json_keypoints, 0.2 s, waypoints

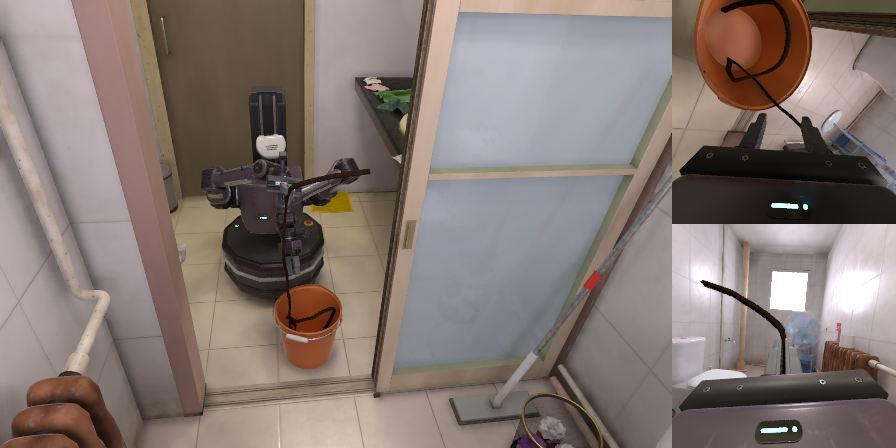R 706 59 914, 94 10 32, 5 -99 16, 4. L 508 77 430, 61 9 -79, 68 46 57, 49. Camera 1818 22 1556, -82 13 -56, 13 99 4
{"right": {"points": [592.7, 46.4, 875.9, 705.3, 70.4, 911.9, 706.5, 46.9, 915.8]}, "left": {"points": [435.0, 66.8, 524.6, 531.3, 93.5, 449.7, 484.3, 61.4, 410.0]}}

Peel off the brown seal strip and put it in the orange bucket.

{"right": {"points": [592.8, 46.7, 875.8, 705.5, 68.8, 912.1, 706.5, 48.6, 915.4]}, "left": {"points": [425.5, 70.0, 535.2, 530.7, 97.3, 473.6, 487.4, 70.3, 426.6]}}
